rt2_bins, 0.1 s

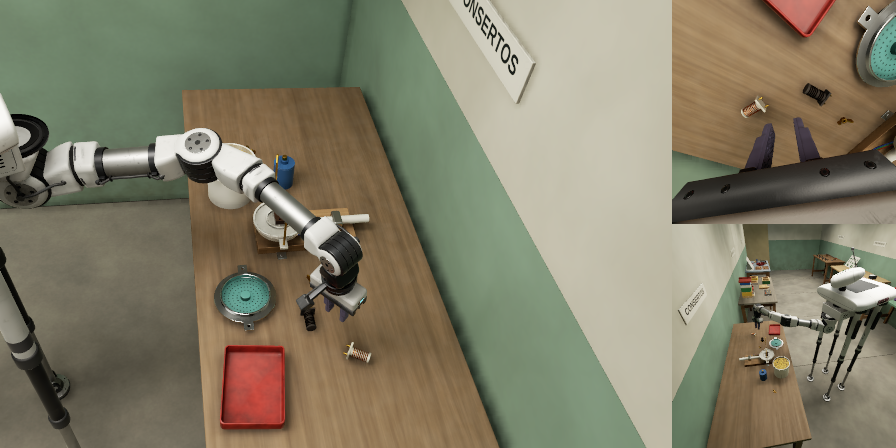R 703 -496 129, 15 4 -99, -33 94 -1, 28. Base. Camera 182 -1041 1200, 45 52 -73, 83 -54 13

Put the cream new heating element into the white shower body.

0 130 123 124 121 137 167 153 128 128 128
